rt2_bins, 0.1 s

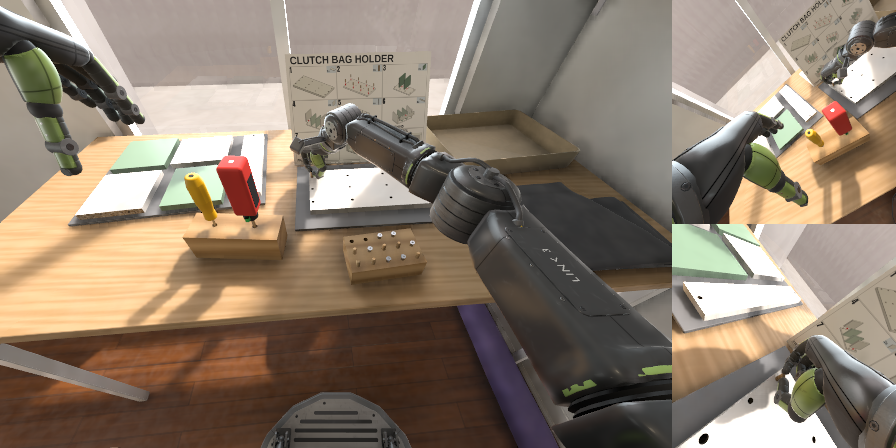R 682 67 33, 6 4 -100, 81 58 7, 0, tips 17 35 106, 19 56 108, 7 45 63, -10 43 56, -22 41 51. L 383 281 305, 0 0 -100, -100 0 0, 96, tips 15 12 123, 21 -106 124, 4 -106 125, -13 -107 122, -28 -104 102. Base. Head 0 47. Camera 102 2 454, 68 0 -74, 0 -100 0

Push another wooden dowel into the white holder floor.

0 124 126 137 128 128 128 234 128 126 127 128 131 128 128 127 132 128 127 130 128 127 131 128 128 128 128 128 128 0 128 128 128 128 128 128 128 128 128 128 128 128 128 128 128 128 128 128 128 128
